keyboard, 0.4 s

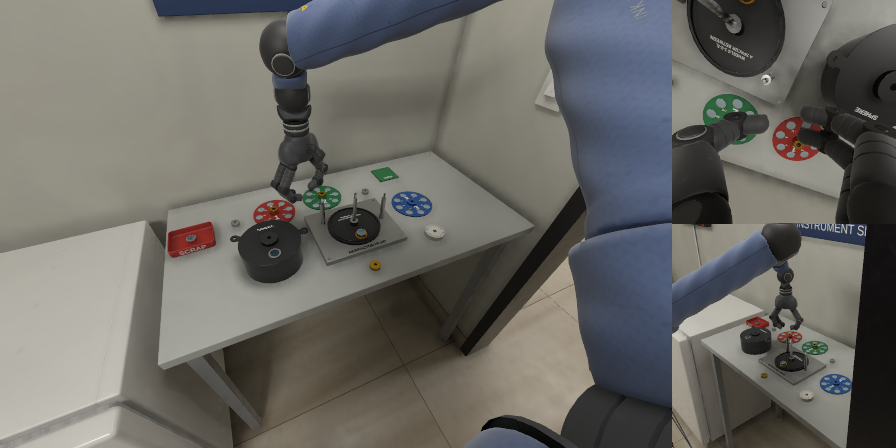R -91 452 616, 1 100 -1, -72 0 -70, 35, tips 0 -29 158, 15 28 160, -15 28 160. Base. Head -13 43. Camera 569, 0 68 73, 100 0 0

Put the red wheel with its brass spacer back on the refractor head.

> a69 f54 w31 q6
